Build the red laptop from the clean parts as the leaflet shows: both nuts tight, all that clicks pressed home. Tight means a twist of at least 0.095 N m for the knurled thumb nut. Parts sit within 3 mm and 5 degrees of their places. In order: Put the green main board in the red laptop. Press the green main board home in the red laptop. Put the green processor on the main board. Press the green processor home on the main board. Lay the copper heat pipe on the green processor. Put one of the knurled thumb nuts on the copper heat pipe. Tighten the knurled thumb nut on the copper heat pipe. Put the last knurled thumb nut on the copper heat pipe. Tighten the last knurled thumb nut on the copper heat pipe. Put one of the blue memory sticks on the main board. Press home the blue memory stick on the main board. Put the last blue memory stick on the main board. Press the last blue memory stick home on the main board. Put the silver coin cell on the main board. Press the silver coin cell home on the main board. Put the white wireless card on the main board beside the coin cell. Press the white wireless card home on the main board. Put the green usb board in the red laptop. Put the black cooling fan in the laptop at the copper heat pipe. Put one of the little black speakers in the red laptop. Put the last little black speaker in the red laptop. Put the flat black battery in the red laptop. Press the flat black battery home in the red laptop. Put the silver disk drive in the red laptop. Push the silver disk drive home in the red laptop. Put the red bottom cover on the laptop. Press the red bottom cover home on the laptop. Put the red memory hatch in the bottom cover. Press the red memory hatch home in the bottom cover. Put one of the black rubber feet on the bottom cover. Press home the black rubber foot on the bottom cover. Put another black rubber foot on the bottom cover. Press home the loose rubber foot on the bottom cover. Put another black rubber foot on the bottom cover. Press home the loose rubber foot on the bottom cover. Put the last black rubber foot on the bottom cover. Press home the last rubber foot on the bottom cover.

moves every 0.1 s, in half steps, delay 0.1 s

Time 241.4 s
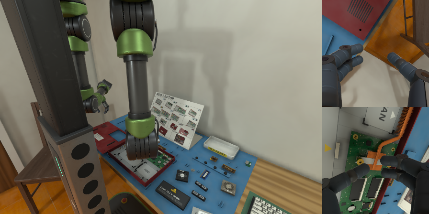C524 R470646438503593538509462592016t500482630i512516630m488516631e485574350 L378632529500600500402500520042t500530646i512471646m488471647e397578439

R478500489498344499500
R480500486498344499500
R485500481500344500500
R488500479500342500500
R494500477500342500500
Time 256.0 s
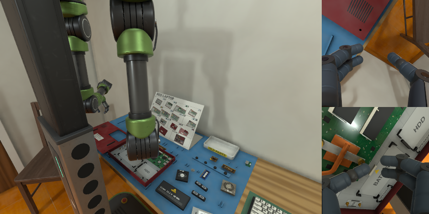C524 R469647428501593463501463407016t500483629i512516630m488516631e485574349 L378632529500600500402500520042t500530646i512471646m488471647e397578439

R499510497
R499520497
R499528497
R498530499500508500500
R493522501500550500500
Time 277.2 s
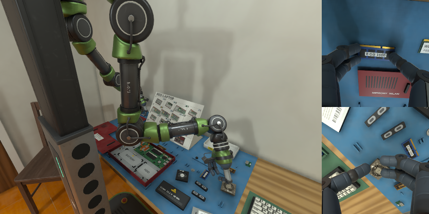C524 R561633366500600500468500595014t500484630i512515631m488515630e470578376 L456654564500600500573500432048t500532645i512467646m488467647e417560503

L488428492500490500500
L460422469500482500500
L428430447500472500500
L402452427500464500500
L386474419500458500500
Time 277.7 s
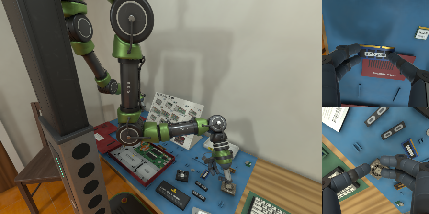C524 R561633366500600500468500595014t500484630i512515631m488515630e470578376 L447641558500600500582500443048t500532645i512467646m488467647e408571486

L381490415500454500500
L382496413500450500500
L394498403500452500500
L413498392500456500500
L457500379499468502500
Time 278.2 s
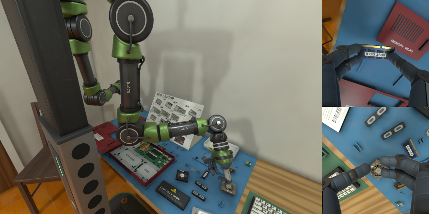C524 R561633366500600500468500595014t500484630i512515631m488515630e470578376 L425640539500600501596500472048t500532645i512467646m488467647e398578458

L505500373
L545500373499494502500
L567498377500504500500
L578498378500512500500
L580500379500516500500
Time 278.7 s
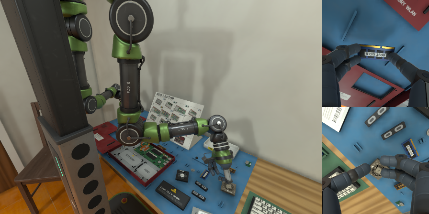C524 R561633366500600500468500595014t500484630i512515631m488515630e470578376 L434640512499600501597501476048t500532645i512467646m488467647e393577435

L582500380499520497500
L581500382499522497500
L581500382499524497500
L582500380498526499500
L583500381498526499500
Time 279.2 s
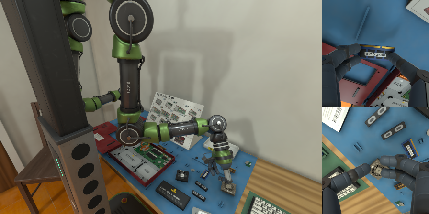C524 R561633366500600500468500595014t500484630i512515631m488515630e470578376 L449640490499600501593501463048t500532645i512467646m488467647e381575429

L583500381499526497500
L583500381499526497500
L583500381499526497500
L585500381498524499500
L585500381498522499500
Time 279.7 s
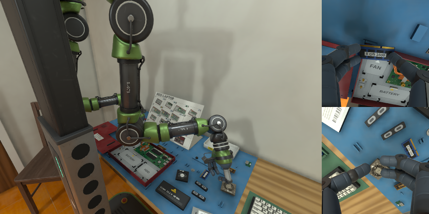C524 R561633366500600500468500595014t500484630i512515631m488515630e470578376 L468640464499600501584501446048t500532645i512467646m488467647e374575439

L586500380498520499500
L586500380499518497500
L584502379499516497500
L583504381498514499500
L575516392498510499500
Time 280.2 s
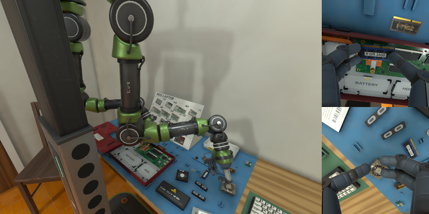C524 R561633366500600500468500595014t500484630i512515631m488515630e470578376 L484640442499600501578501437048t500532645i512467646m488467647e384578449

L561528412498508499500
L539536443498506499500
L520532469
L505522489
hold
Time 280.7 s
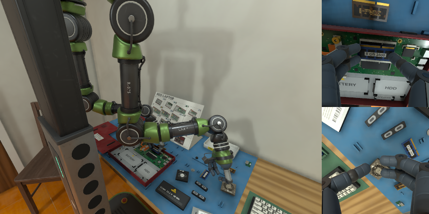C524 R561633366500600500468500595014t500484630i512515631m488515630e470578376 L492647430499600501575501434048t500532645i512467646m488467647e394578450

hold
hold
hold
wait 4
L500502500
L500504500497502501500
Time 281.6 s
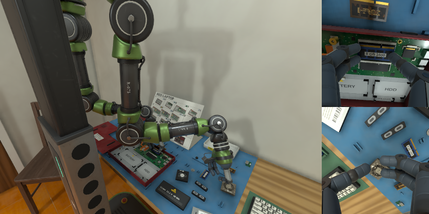C524 R561633366500600500468500595014t500484630i512515631m488515630e470578376 L492647430500600501575501434048t500532645i512467646m488467647e394578450

L500506500
L500506500
L498508499
L498508499
hold
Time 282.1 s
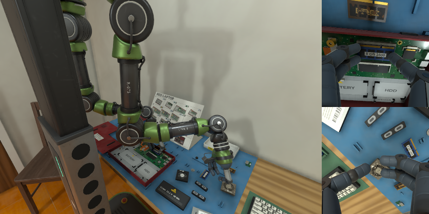C524 R561633366500600500468500595014t500484630i512515631m488515630e470578376 L492649430499600499574500433048t500532645i512467646m488467647e395579450

L498504499
hold
hold
L497502501
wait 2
Lt500495499m500504499
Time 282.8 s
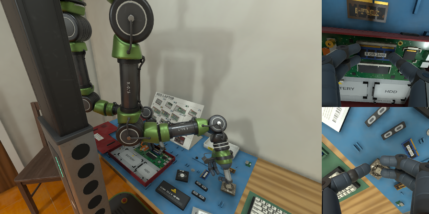C524 R561633366500600500468500595014t500484630i512515631m488515630e470578376 L492649430499600500574500433048t500532645i512467646m488467647e395579450

Lt500499500i500501500m500501500
Lt500504500i500498500m500498500
Lt500506500i500497500m500497500
Li500496500
Li500496501
hold
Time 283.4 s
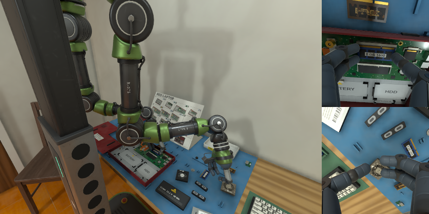C524 R561633366500600500468500595014t500484630i512515631m488515630e470578376 L492649431499600499574500433056t500537645i512463647m488464647e395579450

hold
L498496499i500499500
L498490499
L491484505504500504500i500501500
L480484514513500513500
L469486523521500521500
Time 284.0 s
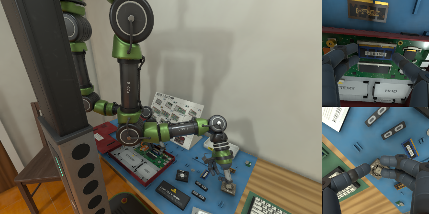C524 R561633366500600500468500595014t500484630i512515631m488515630e470578376 L492648431498600501574502433057t500538645i512462647m488464647e395579450

L463488526525500526500
L466492523522500522500
L479500516515500514500
L489510508
L495518502
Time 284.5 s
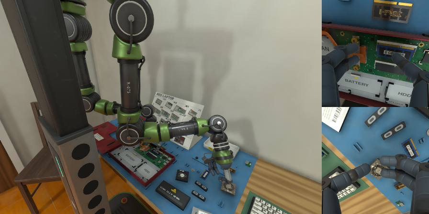C524 R561633366500600500468500595014t500484630i512515631m488515630e470578376 L486647436484598515573522435057t500538645i512463647m488464647e397579450

L496522498
L496526500
L495528502
Lt500505502
L491526505
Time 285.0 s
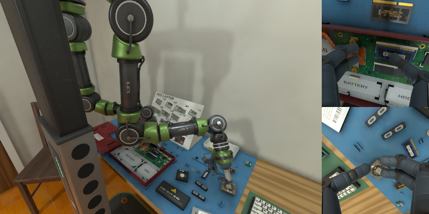C524 R561633366500600500468500595014t500484630i512515631m488515630e470578376 L487648435486598513573520434051t500532643i512463647m488464647e397578450

Lt500509503
L488518505t500510504
L488504505t500512504
L488488505t500513504
L491474505t500513503
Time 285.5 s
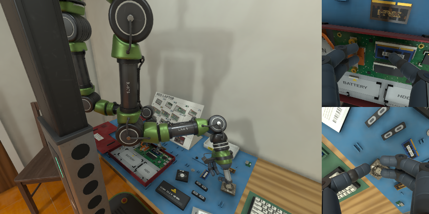C524 R561633366500600500468500595014t500484630i512515631m488515630e470578376 L486647435486598513573519434053t500534646i512463647m488464647e396579450

L495470502t500511501
L498474499t500503499
Lt500495498
Lt500493499
Lt500495499
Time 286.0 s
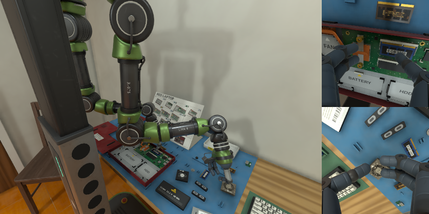C524 R561633366500600500468500595014t500484630i512515631m488515630e470578376 L486643436483598515572522435061t500542646i512463647m488464647e396579450

hold
L498502499
L498508499t500499500
L498516499
L498520499
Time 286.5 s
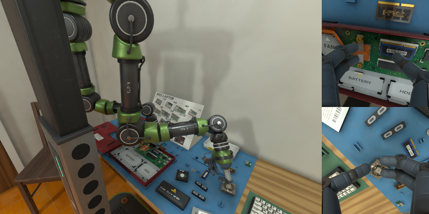C524 R561633366500600500468500595014t500484630i512515631m488515630e470578376 L486645436483597515572522435057t500538646i512463647m488464647e397579450

L497520501
L497522501
L497526501
L498526499
L495532502t500502500
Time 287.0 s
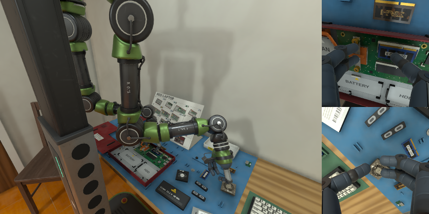C524 R561633366500600500468500595014t500484630i512515631m488515630e470578376 L486648435485598514573520434052t500533644i512463647m488464647e397578450

L492532503t500505501
Lt500507502
L488528507t500510503
L489524508t500512503
L488510507t500513504
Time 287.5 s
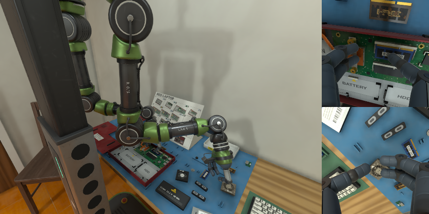C524 R561633366500600500468500595014t500484630i512515631m488515630e470578376 L487648435486598513573519434050t500531643i512463647m488464647e397578450

L490492506t500514504
L491476505t500515503
L495466502t500513502
L498468499t500507500
Lt500496499
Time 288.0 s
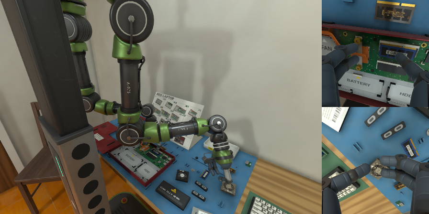C524 R562633366500600500468500595014t500484630i512515631m488515630e470578376 L486644436484598515573522435065t500546647i512463647m488464647e396579450

Lt500492499
Lt500493499
L497498501
hold
hold
R497500501e500492500 L498502499e500492500
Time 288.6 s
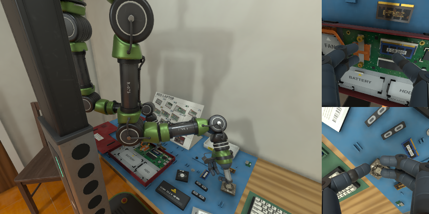C524 R561633366500600500468500595014t500484630i512515631m488515630e470578376 L486643436483597515572522435057t500538646i512463647m488464647e397579450

Re500484500 Le503484499
Re500472500 Le503472499
R498500499e500464500 Le504464500
Re502456501 Le504456500
Re502452501 Le507452499
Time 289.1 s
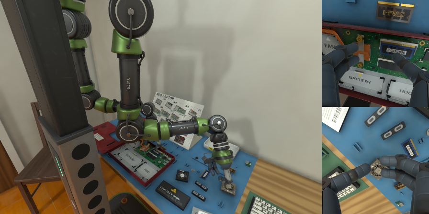C524 R561633366500600500468500595014t500484630i512515631m488515630e470573376 L486643436483597515572522435057t500538646i512463647m488464647e397573450

Re504450500 Le507448499
Re504448500 Le510448498
Re504450500 Le510450498
Re504454500 Le510454498
R497498501e504460500 L497498501e510460498
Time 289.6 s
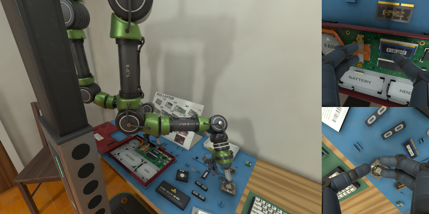C524 R562633366500600500468500595014t500484630i512515631m488515630e471563376 L486643436483597515572522435057t500538646i512463647m488464647e399563450

Re504468500 Le507468499
hold
hold
L498498499
hold
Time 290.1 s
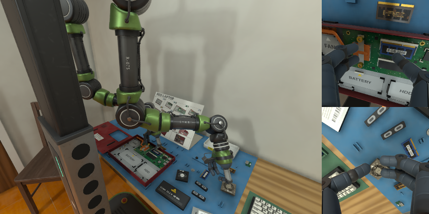C524 R562633366500600500468500595014t500484630i512515631m488515630e472559376 L486643436483597515572522435057t500538646i512463647m488464647e400559449

hold
Rt500499501i500500501m500500501
Rt500491508i500508508m500508508
Rt500472517i500527517m500527517
Rt500453516i500543516m500543516
Rt500452507i500548507m500548507
hold
Rt500484497i500518497m500518497
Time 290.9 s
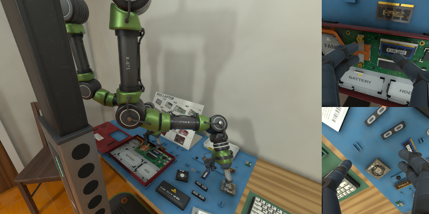C524 R562633366500600500468500595111t500434648i512563649m488563649e472559376 L486643436483597515572522435057t500538646i512463647m488464647e400559449

hold
hold
R495506515500502500500t500505500i500495500m500495500 L482496514
R492514534500506500500t500512500i500488500m500488500 L463496531498496499500
R491520549501526498500t500512500i500488500m500488500 L438494554496486500500
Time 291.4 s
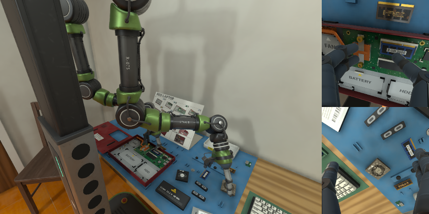C524 R561634368499600500470500595120t500430646i512567647m488567647e472559376 L484643438483598515573522435057t500538646i512463647m488464647e398559450

R491522558501548498500t500511500i500489500m500489500 L419492574494476499500
R491524558501566498500t500511500i500489500m500489500 L407492588494468499500
R491524558500576500500t500511500i500489500m500489500 L399492595491462500500
R491524554500578500500t500511500i500489500m500489500 L399492600490458502500
R492524552499580502500t500511500i500489500m500489500 L399492600489456504500
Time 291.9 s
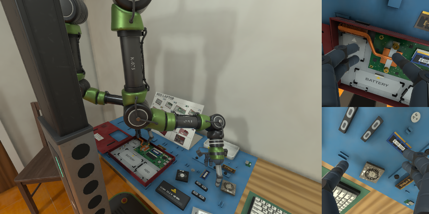C524 R560639380501600500512500599085t500448646i512550647m488550647e481559377 L466641455481598505585518451057t500538646i512463647m488464647e380557447

R492526552499580502500t500511500i500489500m500488500 L401492601488454505500
R492528552500578500500t500503500i500498500m500498500 L401492601488454505500
R494536548500570500500t500516498i500488499m500488499 L400494602488452507500
R493542541500556500500t500501500i500499500m500499500 L400494602488452507500
R495542529500536500500t500516497i500487498m500486498 L400494602489452508500
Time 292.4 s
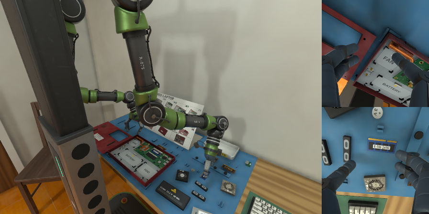C524 R559645390501600499556500583059t500462645i512538647m488538647e493558381 L448640473479597490596518477057t500538646i512463647m488464647e377555433

R495534515502520501500t500498500i500501500m500501500 L400494602491452509500
R497522505 L399492602494450508500
Rt500493501 L396492598496450507500
R498502499500500500500 L392490596502448505500
L388488592509448504500
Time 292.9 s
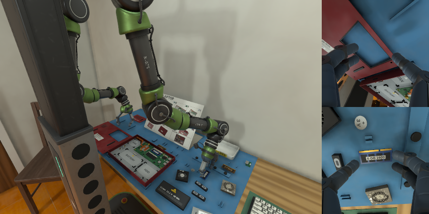C524 R558651393500600500566500575059t500462645i512537647m488537646e496557382 L428639493482596477597521510057t500538646i512463647m488464647e389556429

L384486586515448501500
L381484582521448499500
L379482578527446495500
L378482576529446494500
L377482573530448493500
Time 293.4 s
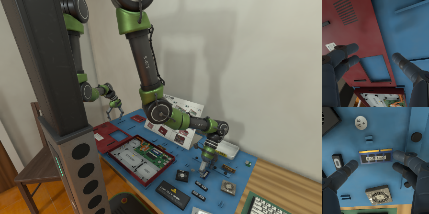C524 R558651393500600500566500575060t500461645i512538647m488538646e496557382 L403636512493599484585514551057t500538646i512463647m488464647e399556428

L379484574528452494500
L386484573523458494500
L399486569518466495500
L422490553513480497500
L446494538
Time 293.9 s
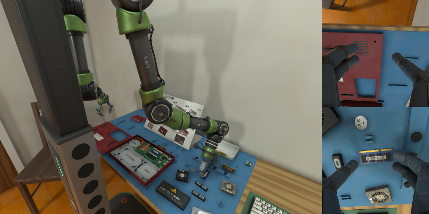C524 R558651393500600500566500575060t500461645i512538647m488538646e496557382 L383633525500600498568501573057t500538646i512463647m488464647e403558437

L470496521
L485496508502498501500
L495498502
hold
hold
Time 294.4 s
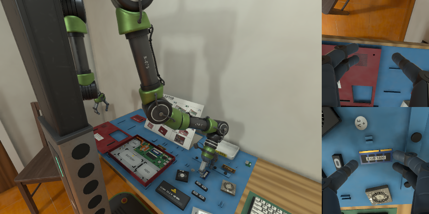C524 R558651393500600500566500575060t500461645i512538647m488538646e496557382 L378632529500600500566500575057t500538646i512463647m488464647e402558440

R502506501
R504512502
R504518500
R503520499
R501518498
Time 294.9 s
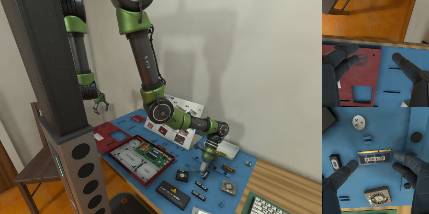C524 R559654393500600499566500575060t500461645i512538647m488538646e498557383 L378632529500600500566500575057t500538646i512463647m488464647e402558440

R498514499
hold
hold
Rt500504500i500496500m500496500
R498502499t500505500i500495500m500495500
Rm500495500
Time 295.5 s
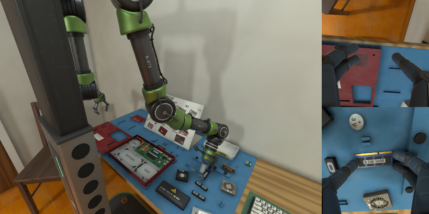C524 R559655393500600500566500575057t500462645i512537647m488536647e499557383 L378632529500600500566500575057t500538646i512463647m488464647e402558440

Rt500505500i500495500m500501500
Rt500505500i500501500m500501500
Rt500505500i500501500
hold
Rt500505500
hold
Rt500505500
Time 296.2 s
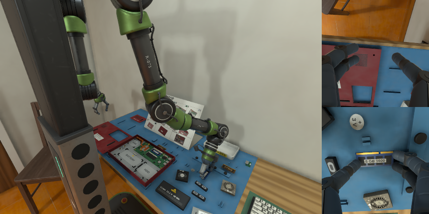C524 R559655393500600499566501575053t500467645i512537647m488537647e499557383 L378632529500600500566500575057t500538646i512463647m488464647e402558440

R498502499503500499500t500505500
Rt500505500
Rt500501500
Rt500504499i500497500m500497500
Rt500507498i500494499m500494499
Rt500508498i500493499
Rm500494499
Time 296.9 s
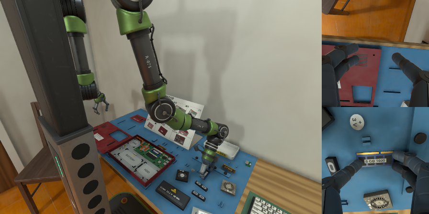C524 R559655393500600500566500575050t500468645i512536646m488535646e499557383 L378632529500600500566500575057t500538646i512463647m488464647e402558440

hold
R498504499i500496500
hold
hold
R498496499
R496484498
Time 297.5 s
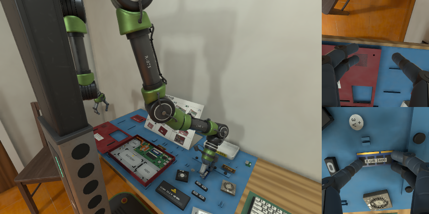C524 R559655393501600501566499575048t500469645i512535646m488535646e499557383 L378632529500600500566500575057t500538646i512463647m488464647e402558440

R490464502500508500500
R479448507502518496500
R449450517504532491500
R420462527506546487500
R403476534508556488500
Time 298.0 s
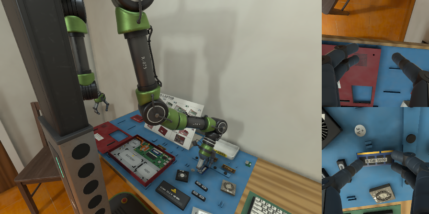C524 R550647396506600502579494561048t500470645i512535646m488535646e488559379 L378632529500600500566500575057t500538646i512463647m488464647e402558440

R396486538509562491500
R400490540507564495500
R401490538504564500500
R405488538502564505500
R406488536503564508500
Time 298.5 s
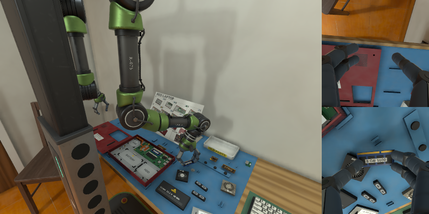C524 R532644404510600502596490525048t500470645i512535646m488535646e471558372 L378632529500600500566500575057t500538646i512463647m488464647e402558440

R408490537500564509500
R406494536499564511500
R405498538499564511500
R405502538500564509500
R404506535501566507500
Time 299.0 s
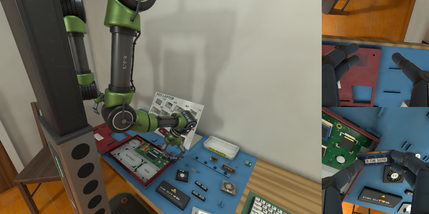C524 R513643412504600498598496480048t500470645i512535646m488535646e462556364 L378632529500600500566500575057t500538646i512463647m488464647e402558440

R401508534502566505500
R397510532505564503500
R396510531505562503500
R404508528506550501500
R418508526506536501500
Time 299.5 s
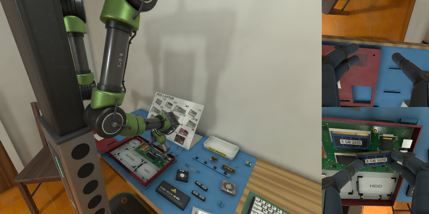C524 R493645419501600498581498441048t500470645i512535646m488535646e457552349 L378632529500600500566500575057t500538646i512463647m488464647e402558440

R444510519504522500500
R467512513
R486510506502504501500
hold
hold
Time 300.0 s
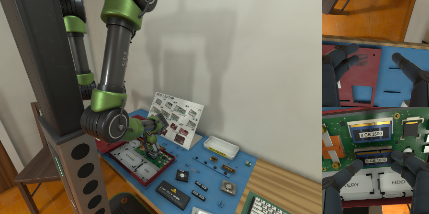C524 R485647421500600499575500433048t500470645i512535646m488535646e461551343 L378632529500600500566500575057t500538646i512463647m488464647e402558440

R498500499
hold
hold
R496502498501500498500
R493504501500498496500
R493508501
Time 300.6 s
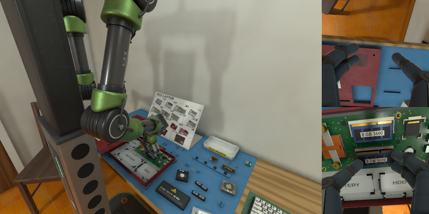C524 R484647421501600500575499434048t500470645i512535646m488535646e462551342 L378632529500600500566500575057t500538646i512463647m488464647e402558440

R496508500
R500510500
R500508500
R500506500
R501504498
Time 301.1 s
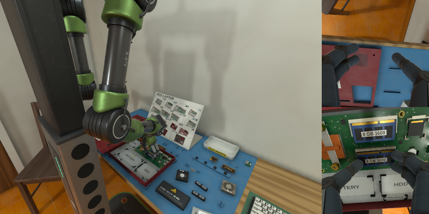C524 R484649422502600500575498434048t500470645i512535646m488535646e463551342 L378632529500600500566500575057t500538646i512463647m488464647e402558440

R501504498
hold
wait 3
Rt500503500i500497500m500497500
Rt500497500i500499500m500499500
Rt500493500i500501500m500501500
